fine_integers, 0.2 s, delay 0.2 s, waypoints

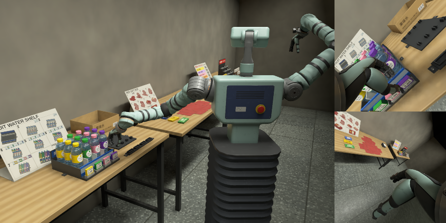R 382 -409 612, 0 0 -100, 100 0 0, 81, tips 13 -10 103, 18 89 104, 3 90 105. L 88 693 112, 3 3 -100, -50 -87 -4, 29, tips 12 -18 105, 18 -60 105, 4 -60 106. Base. Camera -1354 420 759, 95 -2 -30, -2 -100 0
38173,-40882,61165,22197,22216,31,8060,1260,-1036,10329,1783,8899,10428,338,8962,10528,8821,69254,11192,-30000,8021,-258,2938,1227,-1844,10495,1826,-6037,10528,388,-6048,10577,0,0,0

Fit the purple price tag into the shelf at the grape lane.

38220,-40936,61139,22227,22227,-2,8060,1258,-1031,10331,1785,8896,10429,337,8961,10529,6247,64796,18192,-29995,8011,-353,3011,1237,-1807,10497,1824,-6056,10526,391,-6068,10574,-51,-76,2
